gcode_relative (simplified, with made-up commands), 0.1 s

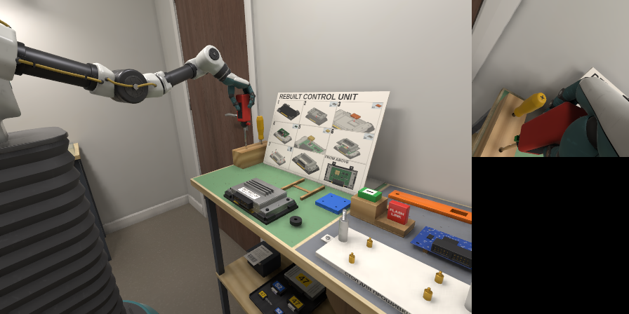R 735 -194 247, 5 -9 -99, 95 -29 8, 34, tips 2 23 122, 19 69 125, 2 75 126, -15 62 121, -28 65 109. Base. Camera 69 -874 356, 63 71 -32, 72 -68 -9

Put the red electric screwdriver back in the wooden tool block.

G91 G1 X-0.4 Y-0.8 Z-1.2 A0.0 B0.0 C0.0 S19.7
M100 (ring) -0.4 2.3 0.4
